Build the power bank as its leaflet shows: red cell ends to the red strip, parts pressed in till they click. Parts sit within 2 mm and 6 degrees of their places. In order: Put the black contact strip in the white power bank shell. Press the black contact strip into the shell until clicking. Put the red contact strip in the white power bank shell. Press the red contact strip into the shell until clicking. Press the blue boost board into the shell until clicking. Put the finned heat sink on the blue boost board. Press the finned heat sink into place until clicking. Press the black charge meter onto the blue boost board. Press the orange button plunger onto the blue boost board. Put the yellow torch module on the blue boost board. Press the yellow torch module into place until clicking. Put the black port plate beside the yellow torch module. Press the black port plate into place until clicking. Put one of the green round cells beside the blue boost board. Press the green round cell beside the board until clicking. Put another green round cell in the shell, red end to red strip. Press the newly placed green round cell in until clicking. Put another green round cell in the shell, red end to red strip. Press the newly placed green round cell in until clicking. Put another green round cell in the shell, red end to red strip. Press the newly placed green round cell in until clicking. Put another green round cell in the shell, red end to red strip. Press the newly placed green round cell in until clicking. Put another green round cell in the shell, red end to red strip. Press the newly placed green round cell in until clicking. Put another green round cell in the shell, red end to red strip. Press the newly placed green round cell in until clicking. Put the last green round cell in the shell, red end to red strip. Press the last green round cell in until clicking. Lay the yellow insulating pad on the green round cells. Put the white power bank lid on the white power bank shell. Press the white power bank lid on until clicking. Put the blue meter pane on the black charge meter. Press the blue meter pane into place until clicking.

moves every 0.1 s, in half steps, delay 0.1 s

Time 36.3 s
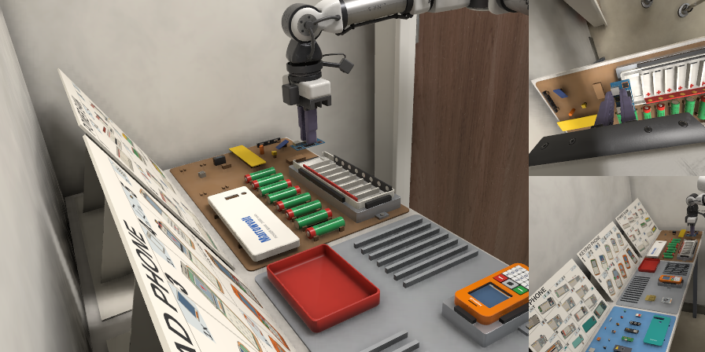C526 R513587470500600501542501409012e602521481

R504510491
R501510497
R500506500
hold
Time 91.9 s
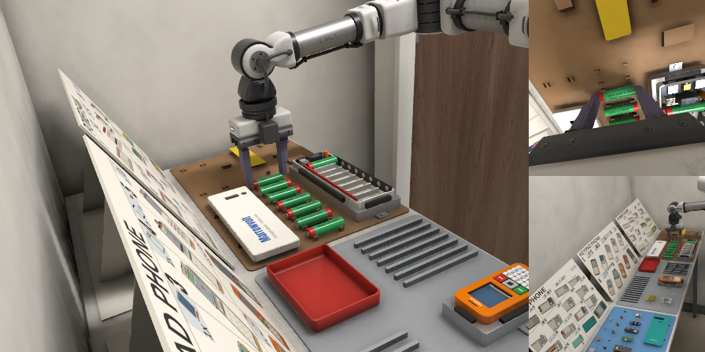C526 R489598454500600500590500543064e575529477

R500500500500500500490
R500494500
R501484502
R503462501
R511444498e514482503
R533438497e533478508
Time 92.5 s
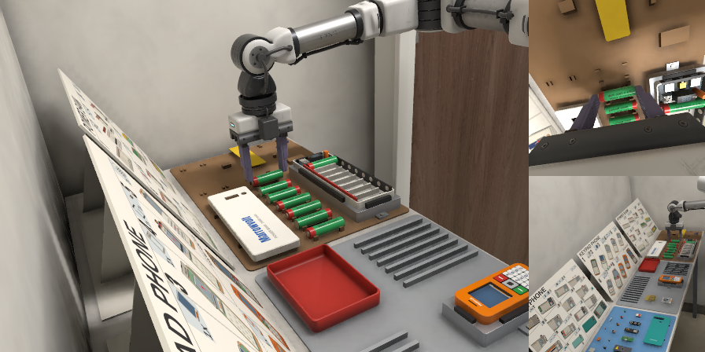C526 R489595454500600500590500543064e576527477

R558448496e554476512
R586466493e581474515
R605484489e597486515
R605494489
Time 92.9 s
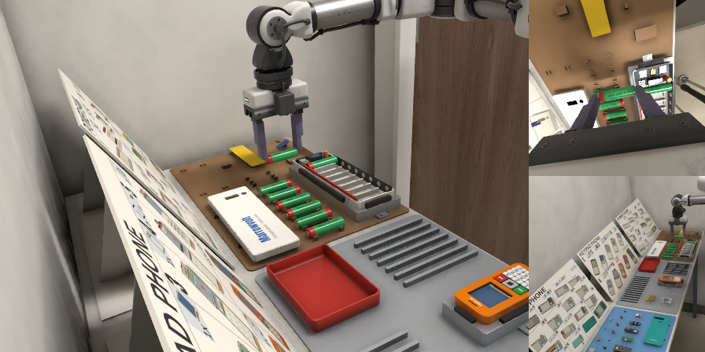C526 R499585453500600501590500543064e586522479

R590500491
R560506495
R531510498
R512510500
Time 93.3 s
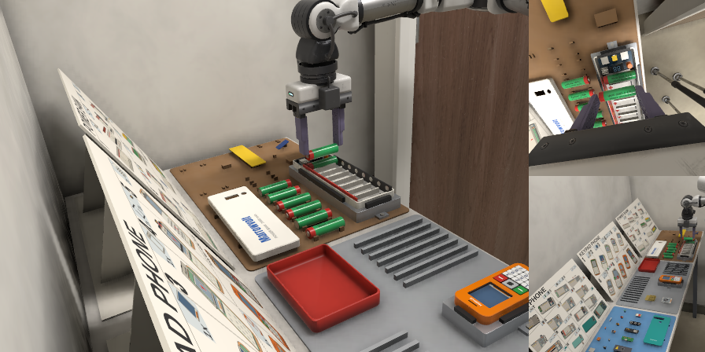C526 R517584451500600501590500543064e602521481

R504510500
R500506500
hold
hold
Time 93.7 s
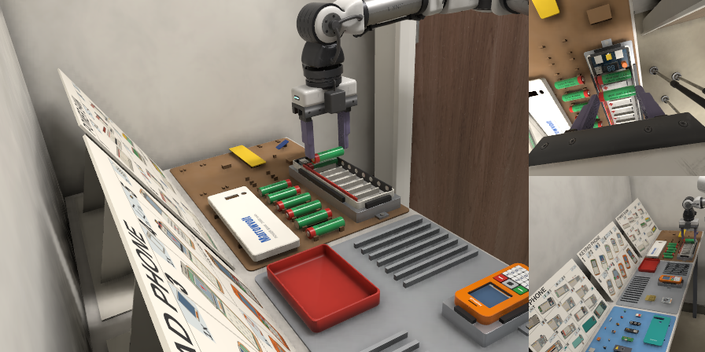C526 R519586451500600500590500543064e604522481

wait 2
R500506500501500495500
R503510501504500491500
R501514502504500491500
R500514500503500493500
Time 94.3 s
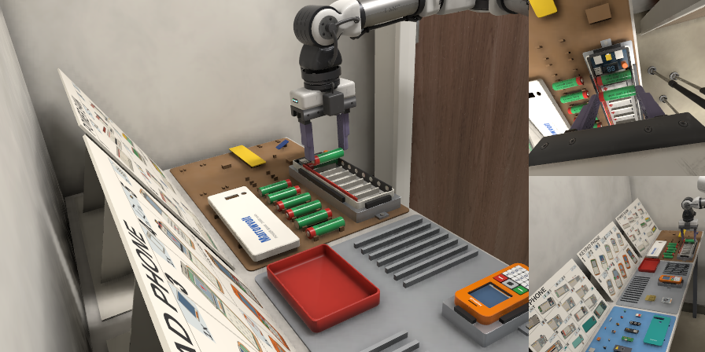C526 R519587451503600501590496543064e602522481

R496510498
R496504498
R497504499
R499510498498500504500
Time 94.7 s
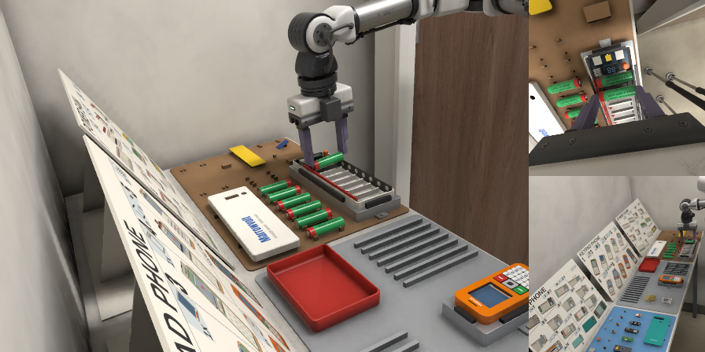C526 R518589451506600503590493543064e599522481

R500514500496500509500
R500514500495500512500
R500510500496500509500
R500508500498500504510
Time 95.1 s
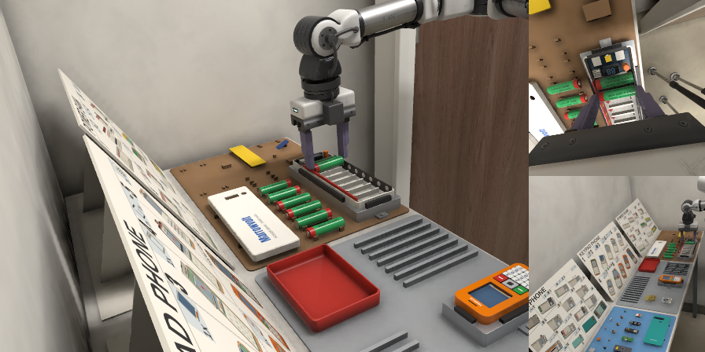C526 R519591451502600501590498543064e602524481

R500506500498500501506
R500502500500500500500
hold
hold
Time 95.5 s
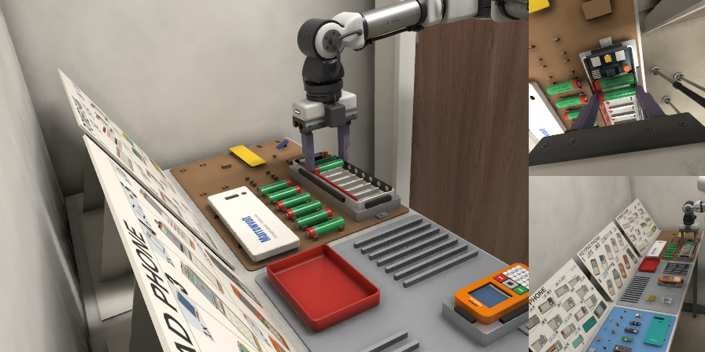C526 R519592451500600500590500543069e603525481

hold
hold
R500494500
R500490500500500500482
hold
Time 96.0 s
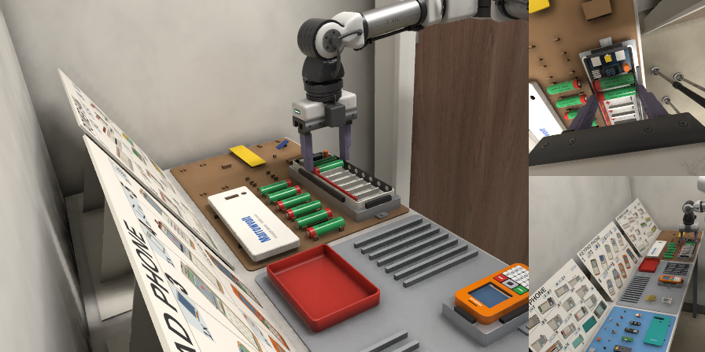C526 R519592451500600500590500543070e603525481

R500496500
hold
R500500500
R500504500
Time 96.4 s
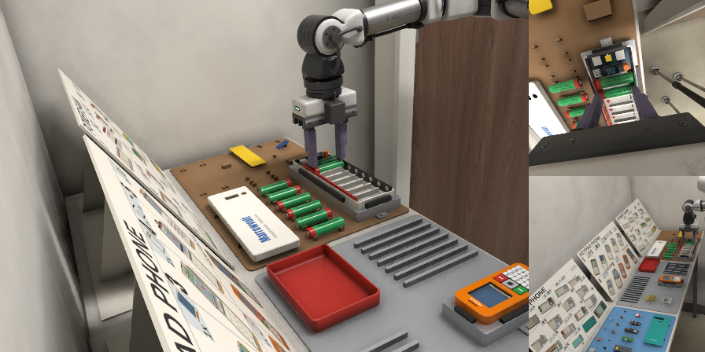C526 R519591451500600500590500543052e603524481

R500508500
R500512500
R500516500
R500522500
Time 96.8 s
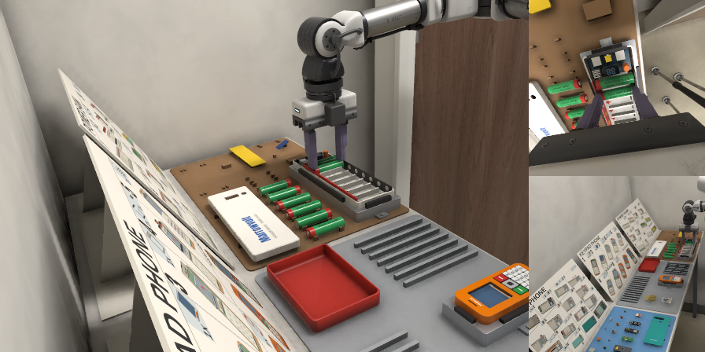C526 R519592451500600500590500543052e603525481

R500528500
R500530500
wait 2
R500522500
R499512498499500498520
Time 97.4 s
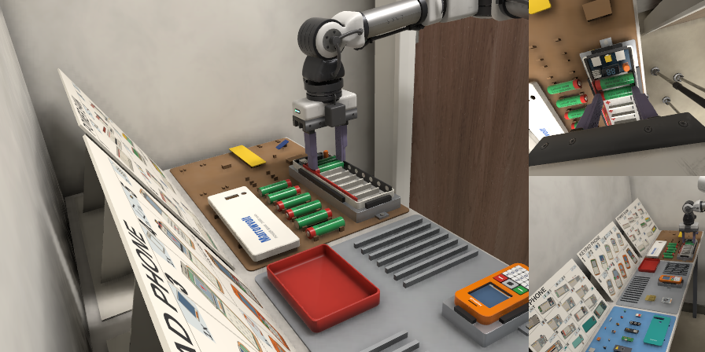C526 R519592451500600501590500543052e603525481

R496492498
R486474497
R461468493
R436476489
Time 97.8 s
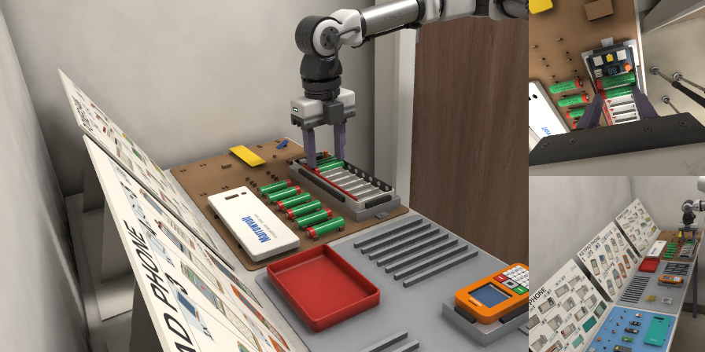C526 R518590451501600500590499543052e602524481

R409492484
R398500481
R411512483
R435520488
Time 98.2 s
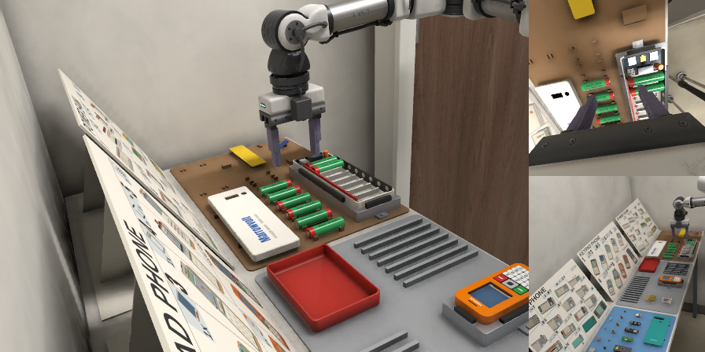C526 R501587448501600500590499543072e585523479

R465524495
R486518499
R498512501
hold
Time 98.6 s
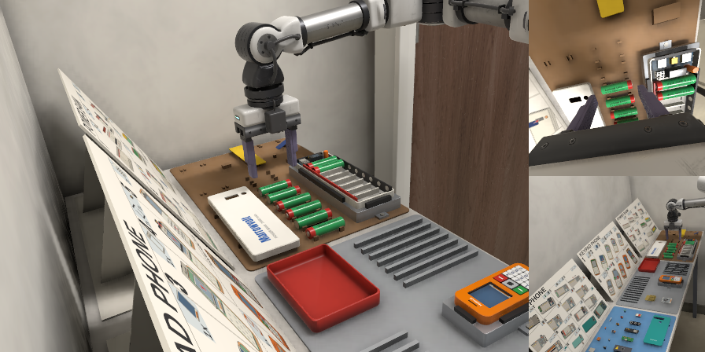C526 R493591446501600500590499543072e577525477

hold
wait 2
R500504500
R501510497
R501524497501500502500
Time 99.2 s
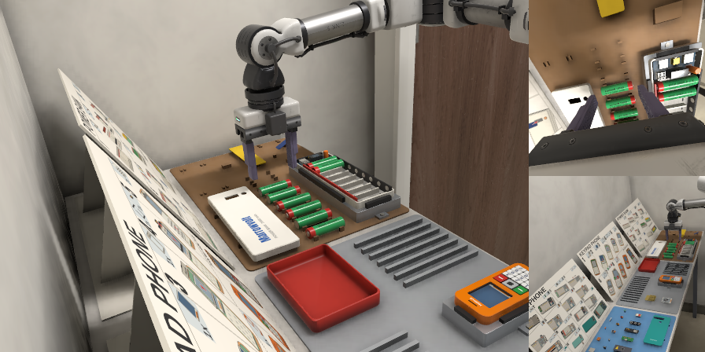C526 R493592446500600500590499543072e577525477

R501532497
R502530499
R500520500
R500510500
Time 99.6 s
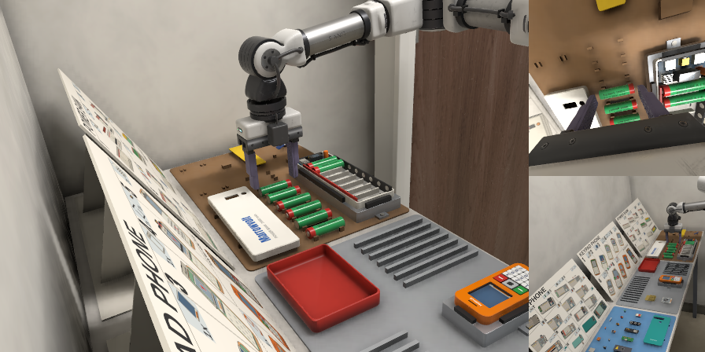C526 R493597446500600501590500543072e577528477

R500504500500502500460
R500500500500502500460
R500500500500500500460
hold
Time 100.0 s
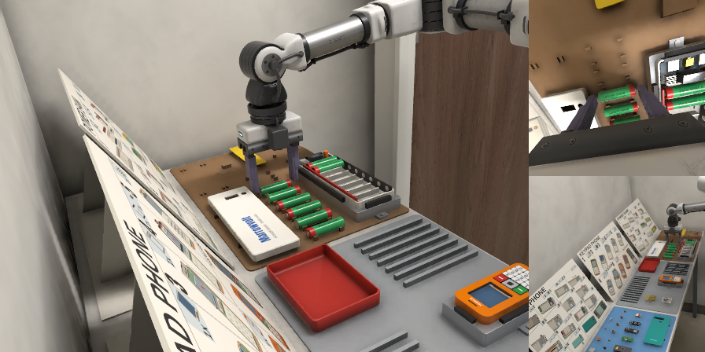C526 R493598446500600501591500542071e577528477

R500500500500500500490
R500500500500500500490
R500500500500500500490
R500492500
R500480500
R502456499500506500500e505488501
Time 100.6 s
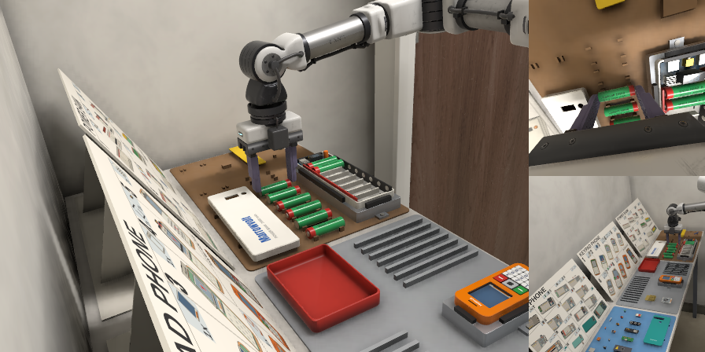C526 R493598446500600501591500542064e577528477

R504438500500514500500e507474500
R512438500500538500500e515468502
R522452501499566498500
R528472500499592498500
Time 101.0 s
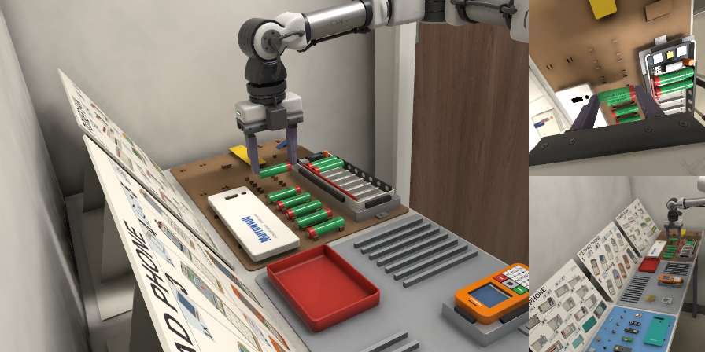C526 R494588446499600501595500531064e578524478

R533490501500606500500
R537498499500614500500
R538500501500616500500
R537500499497616499500
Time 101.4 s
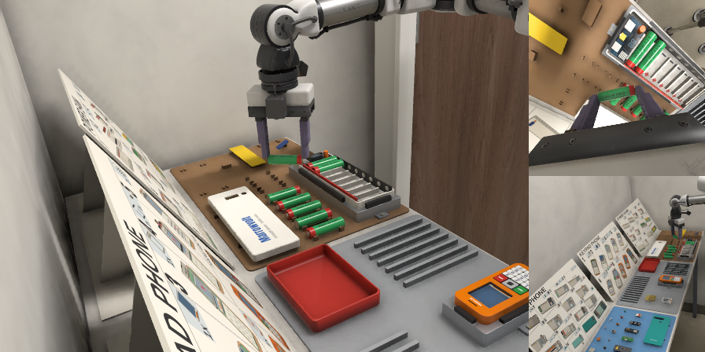C526 R500584446500600501593501463064e584519479

R535500500500616500500e533490504
R535500500500616500500e533494504
R535500500500616500500e534490503
R536500502499616498500
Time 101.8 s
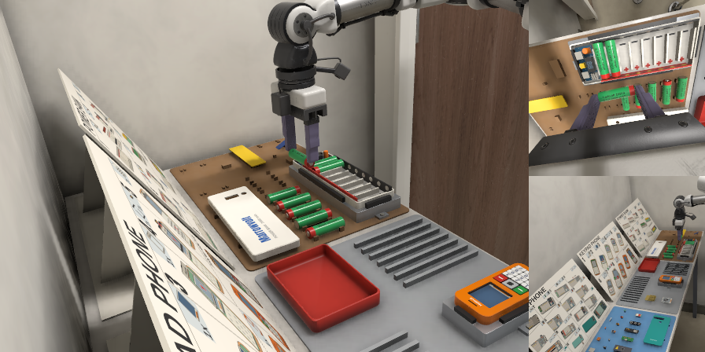C526 R507584446500600501538501408064e591517479

R537500499499616498500
R537500499499616498500
R535500500500614500500
R533500501500606500500
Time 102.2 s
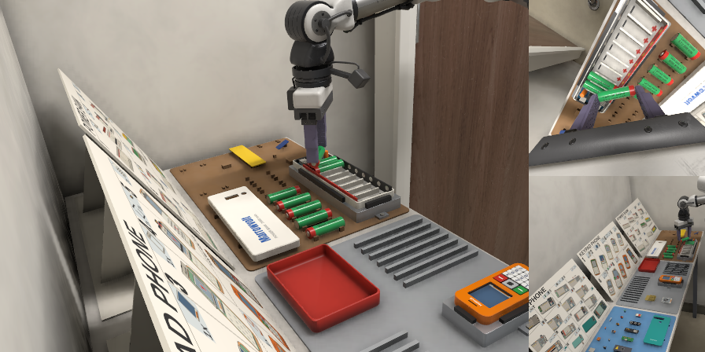C526 R515584446500600500460500408064e597513480

R529500502500594500500
R521504499499568498500
R512506500499540498500
R504510500500516500500
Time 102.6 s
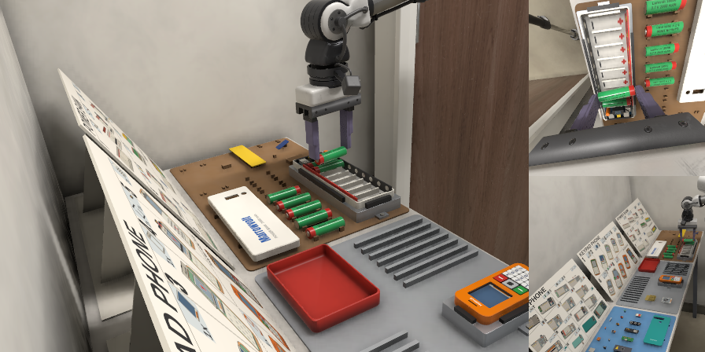C526 R520584446500600500413500451064e603510479

R502508499
R500506500500502500500
hold
R500500500500500500500
